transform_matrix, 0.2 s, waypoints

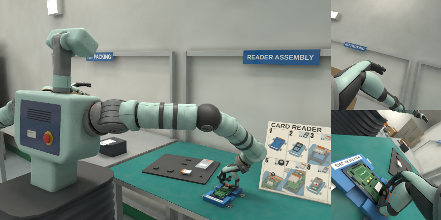R 425 -514 24, 2 0 -100, 15 99 0, 15, tips 14 20 91, 14 58 91, 5 37 58. L 442 309 375, 62 -76 -23, -76 -49 -44, 81, tips 13 10 103, 18 -89 104, 3 -89 105. Base. Camera -609 -870 566, 83 53 -20, 54 -84 -1
right matrix: -0.989 0.147 0.018 0.425 0.147 0.989 0.000 -0.514 -0.018 0.003 -1.000 0.024; gripper: 0.015; thumb: 0.014 0.020 0.091; index: 0.014 0.058 0.091; middle: 0.005 0.037 0.058
left matrix: -0.219 -0.757 0.615 0.442 -0.440 -0.486 -0.755 0.309 0.871 -0.436 -0.227 0.375; gripper: 0.081; thumb: 0.013 0.010 0.103; index: 0.018 -0.089 0.104; middle: 0.003 -0.089 0.105
base: 0.000 0.000 0.000

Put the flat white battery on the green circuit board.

right matrix: -0.989 0.147 0.018 0.425 0.147 0.989 0.000 -0.514 -0.018 0.002 -1.000 0.024; gripper: 0.014; thumb: 0.014 0.021 0.091; index: 0.014 0.059 0.091; middle: 0.005 0.037 0.062
left matrix: -0.219 -0.757 0.615 0.442 -0.439 -0.486 -0.755 0.309 0.871 -0.436 -0.226 0.375
